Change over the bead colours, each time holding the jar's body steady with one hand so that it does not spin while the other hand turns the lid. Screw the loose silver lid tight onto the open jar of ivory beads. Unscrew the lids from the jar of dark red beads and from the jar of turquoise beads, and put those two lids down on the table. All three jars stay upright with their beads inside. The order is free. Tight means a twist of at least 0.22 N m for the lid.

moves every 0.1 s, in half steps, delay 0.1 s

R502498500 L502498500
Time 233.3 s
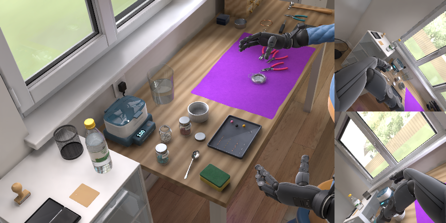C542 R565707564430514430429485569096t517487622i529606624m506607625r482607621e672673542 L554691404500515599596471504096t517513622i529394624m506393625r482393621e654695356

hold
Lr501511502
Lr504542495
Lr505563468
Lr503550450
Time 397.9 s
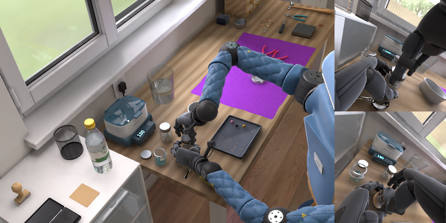C542 R493755498499600500440500580050t517513624i527580625m506580625r485579621e541698549 L493766498512544589599500486044t515483623i526424625m506423625r486457557e555734389

R504494501492500510500
R504494501494500509500
hold
hold
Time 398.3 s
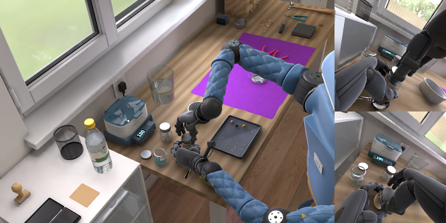C542 R493755499491599494440500580050t517513624i527580625m506580625r485579621e544698552 L493766498512544589599500486044t515483623i526424625m506423625r486457557e555734388

hold
Rt500505500i500495500m500495500r500495500
hold
Rt500505500i499494500m500494500r500495500
Rt500504500i499494500m500494500r500495500
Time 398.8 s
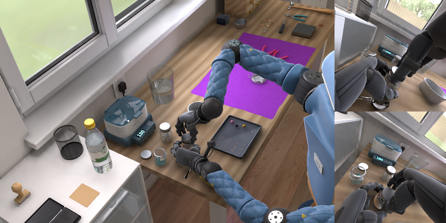C542 R493755499491599494440500580043t517517624i526576625m506576625r485576621e544698553 L493766498512544589599500486044t515483623i526424625m506423625r486457557e555734388

Rt500499500i499494500m500494500r500495500
Rt500510499i499493499m500497499r501494500
R504498497t503533491i499483495m500492497 Lt509445473
R504498497t506551477i498472489m500487494
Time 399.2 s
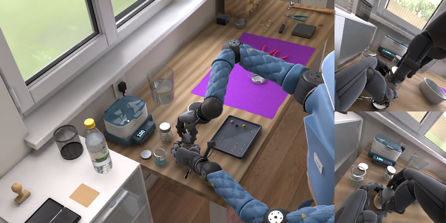C542 R493755499491599494440500580038t517517624i526572625m506572625r485570621e544698553 L493766498512544589599500486044t515483623i526424625m506423625r486457557e555734388

Rt507554473i497468487m500483494
Rt508553472i497465486m500480493r500498500
Rm500479493r500497500
Ri497464485
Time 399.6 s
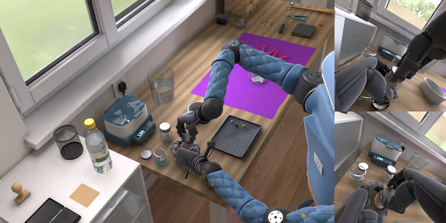C542 R493755499491599494440500580034t516522623i526573625m506574625r486567621e544698552 L493766498512544589599500487044t516483623i526424625m506423625r486457557e555734389

hold
hold
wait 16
Rt510551472m500478492r501491500
hold
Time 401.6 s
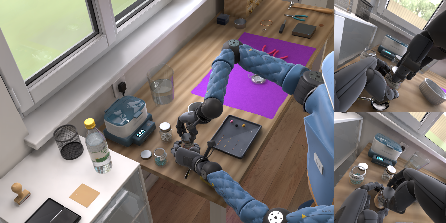C542 R493755499491599494440500580034t516523623i526573625m506574625r486564621e544698552 L493766498512544589599500487044t516483623i526424625m506423625r486457557e555734389

Lt509444472m500529489
hold
hold
hold
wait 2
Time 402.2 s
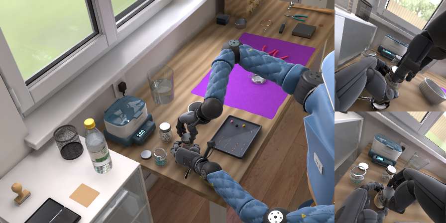C542 R493755499491599494440500580034t517522623i526573625m506573625r487555621e544698552 L493766498512544589599500486044t516483623i526424625m506423625r486457557e555734389

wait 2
R502498500t506543482i498479494m500496499r499510500
Rt503537488i498481495m500490497
R502500500t507553474i497469489m500483494
R500502502t509557468i497464486m500479493
R500504502502498500500t509557467
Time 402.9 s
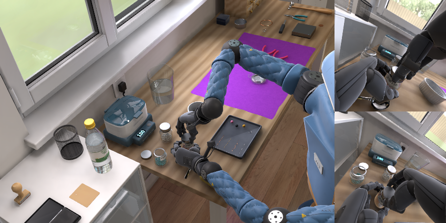C542 R493755498491599493440500580034t516523624i526574625m506575625r486565621e544698552 L493767498512544589599500486044t517483623i526424625m506423625r486457557e555734389

R502504502502496500500
R502504502500494500500t510557467
R502504502500492500500
L506496497500502500500
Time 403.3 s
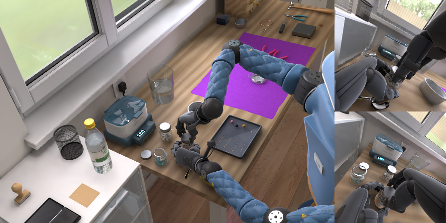C542 R493755498492599493438500579034t515524623i526574625m506575625r486565621e545699553 L493767498512544589599500487044t517483623i526424625m506423625r486457557e555734389

R502504500
R502504500500496500500
hold
hold
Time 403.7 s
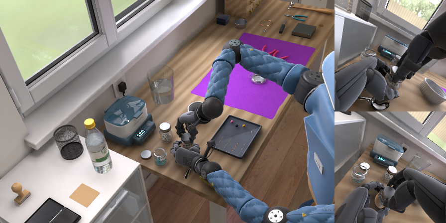C542 R493755499492599493437500577034t516524623i526574625m506575625r486565621e545699553 L492767498512544589599500487044t518483624i526424625m506423625r486457557e555734389

Rt512557467r501493500
R502504500502498500500r501483495
hold
hold
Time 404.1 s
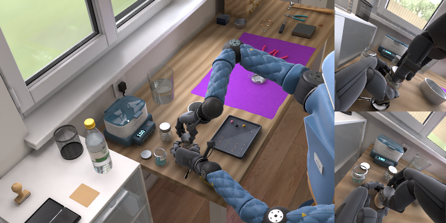C542 R493755499492599493436500577034t518524624i526574625m506575625r487554618e545699553 L492767498512544589599500487044t518483623i526424625m506423625r486457557e555734389

Rt509557467
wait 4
Rr499507505
hold
hold
